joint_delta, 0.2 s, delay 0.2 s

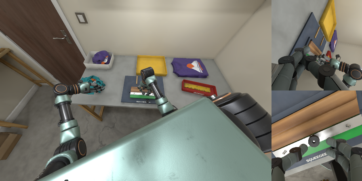R joints 8 6 101 7 -109 141, 454 -270 881, 0 0 -100, -76 -65 0, 36, tips 0 -27 145, 12 26 147, -12 26 147. L joints 22 0 84 58 -88 109, 573 36 1008, 18 -85 -50, 10 -49 87, 0, tips 0 -26 139, 12 -22 155, -12 -19 155. Torso joints 806. Base. Camera 116 -30 1554, 48 -23 -85, -42 -91 0

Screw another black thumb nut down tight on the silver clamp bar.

R474506529506497010499t500499500i500501500m500501500 Lt500491494i500504500m500504498 B500500500
